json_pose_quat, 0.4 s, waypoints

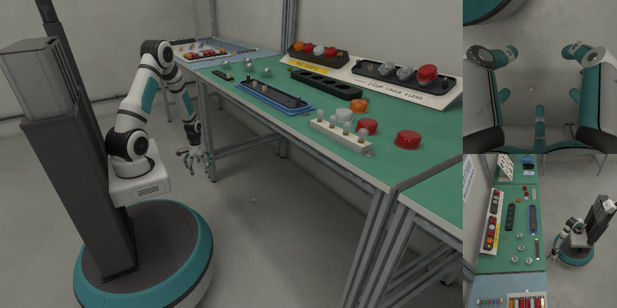R 362 280 357, 0 0 -100, 77 64 0, 109, tips 0 -63 147, 60 -20 147, 37 51 146, -37 51 147, -60 -19 147. Base. Camera 109 -882 1167, 31 79 -53, 92 -39 -6
{"arm": {"position": [0.362, 0.280, 0.357], "rotation": [0.003, 0.424, 0.905, -0.001], "gripper": 0.109, "thumb": [0.000, -0.063, 0.147], "index": [0.060, -0.020, 0.147], "middle": [0.037, 0.051, 0.146], "ring": [-0.037, 0.051, 0.147], "little": [-0.060, -0.019, 0.147]}, "base": [0.000, 0.000, 0.000]}

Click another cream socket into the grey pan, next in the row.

{"arm": {"position": [0.362, 0.279, 0.256], "gripper": 0.110}}
